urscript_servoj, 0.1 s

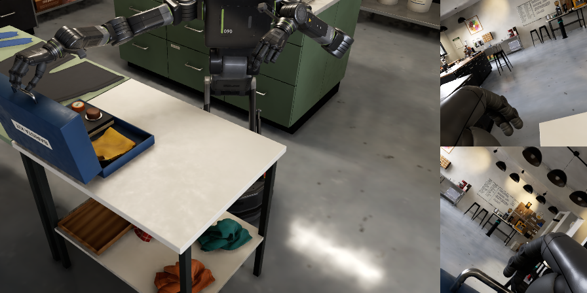R joints 80 54 -43 44 26 -35 30, 672 -705 330, 53 -39 -76, 61 -45 65, 25, tips 15 27 124, 24 67 126, 6 67 126, -10 40 66, -22 39 60. L joints 87 29 -55 92 60 -63 41, 601 25 382, 27 -42 -86, -86 31 -42, 32, tips 15 -23 124, 24 -70 125, 6 -70 126, -10 -40 66, -21 -39 59. Torso joints 280. Base. Camera 1886 -128 1044, -79 3 -61, 1 100 3
servoj([1.3934, 0.9424, -0.7447, 0.7594, 0.4496, -0.6062, 0.5238]) # right
rq_move(189) # right
set_thumb([0.015, 0.027, 0.124]) # right
set_index([0.024, 0.067, 0.126]) # right
set_middle([0.006, 0.067, 0.126]) # right
set_ring([-0.010, 0.040, 0.066]) # right
set_little([-0.022, 0.039, 0.060]) # right
servoj([1.5230, 0.5034, -0.9537, 1.6068, 1.0558, -1.1014, 0.7233]) # left
rq_move(171) # left
set_thumb([0.015, -0.023, 0.124]) # left
set_index([0.024, -0.070, 0.125]) # left
set_middle([0.006, -0.070, 0.126]) # left
set_ring([-0.010, -0.040, 0.066]) # left
set_little([-0.021, -0.039, 0.059]) # left
set_torso([0.280])
set_base([0.000, 0.000, 0.0000])

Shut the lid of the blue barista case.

servoj([1.4056, 0.9137, -0.7476, 0.6879, 0.4528, -0.5601, 0.5010]) # right
rq_move(188) # right
set_thumb([0.014, 0.027, 0.124]) # right
set_index([0.023, 0.068, 0.125]) # right
set_middle([0.006, 0.066, 0.125]) # right
set_ring([-0.010, 0.041, 0.066]) # right
set_little([-0.021, 0.039, 0.060]) # right
set_middle([0.006, -0.070, 0.125]) # left
set_little([-0.021, -0.040, 0.060]) # left
set_base([0.000, 0.000, 0.0004])
